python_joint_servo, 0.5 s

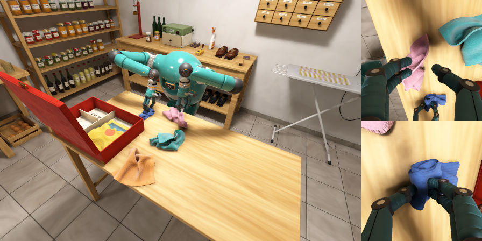R joints 134 44 -87 119 85 -82 106, 442 8 25, 31 0 -95, 95 -1 31, 17, tips 0 -17 146, 12 18 147, -12 16 147. L joints 113 88 -53 114 -69 106 48, 443 273 140, -1 -1 -100, 99 -17 -1, 35, tips 0 27 145, 12 -25 147, -12 -26 147. Torso joints 329. Base. Camera 1174 658 714, -68 -37 -63, -51 86 5
right.servo_j([2.342, 0.763, -1.519, 2.081, 1.485, -1.427, 1.853])
right.gripper.move(0.017)
right.move_thumb(0.000, -0.017, 0.146)
right.move_index(0.012, 0.018, 0.147)
right.move_middle(-0.012, 0.016, 0.147)
left.servo_j([1.975, 1.540, -0.928, 1.997, -1.204, 1.851, 0.841])
left.gripper.move(0.035)
left.move_thumb(0.000, 0.027, 0.145)
left.move_index(0.012, -0.025, 0.147)
left.move_middle(-0.012, -0.026, 0.147)
torso.move(0.329)
base.move(0.000, 0.000, 0.000)

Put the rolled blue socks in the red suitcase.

right.servo_j([2.355, 0.749, -1.551, 2.140, 1.363, -1.444, 1.944])
right.gripper.move(0.000)
right.move_thumb(0.000, -0.008, 0.145)
right.move_index(0.012, 0.009, 0.146)
right.move_middle(-0.012, 0.005, 0.147)
left.servo_j([1.975, 1.539, -0.928, 1.996, -1.205, 1.852, 0.840])
